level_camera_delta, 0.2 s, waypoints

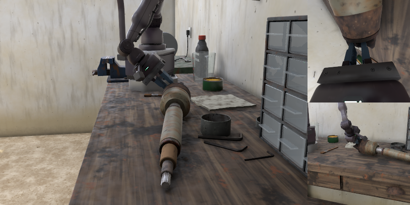R 42 193 1011, 75 67 -1, -66 74 12, 16. Camera 1169, -1 25 97, 100 2 0

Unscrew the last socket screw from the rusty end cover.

R500501501499501488500
